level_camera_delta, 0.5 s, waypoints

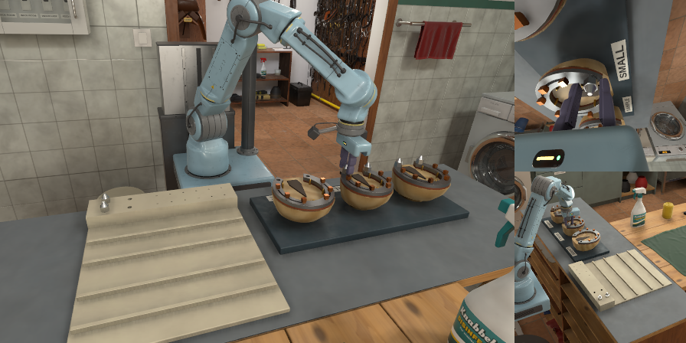R 243 365 815, 0 100 1, -24 -1 97, 28. Base. Camera 486, 1 44 90, 100 -3 0

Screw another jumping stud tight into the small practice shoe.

R490500491500381498500 B500500500
